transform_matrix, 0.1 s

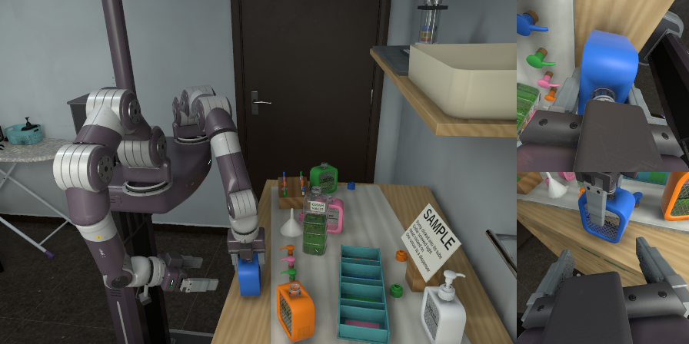R 223 -274 101, 71 58 -40, 63 -78 -1, 94. L 328 -203 85, -1 25 -97, -99 -14 -3, 58. Base. Camera 518 -1069 742, -16 90 -40, 99 17 -3
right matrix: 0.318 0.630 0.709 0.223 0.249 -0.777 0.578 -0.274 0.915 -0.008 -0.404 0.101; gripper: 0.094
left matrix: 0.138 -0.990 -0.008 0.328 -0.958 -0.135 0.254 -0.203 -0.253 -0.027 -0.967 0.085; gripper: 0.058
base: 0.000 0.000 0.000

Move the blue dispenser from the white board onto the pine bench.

right matrix: 0.319 0.630 0.708 0.223 0.248 -0.777 0.579 -0.274 0.915 -0.010 -0.404 0.101
left matrix: 0.137 -0.990 -0.005 0.327 -0.957 -0.134 0.259 -0.203 -0.257 -0.031 -0.966 0.074; gripper: 0.048
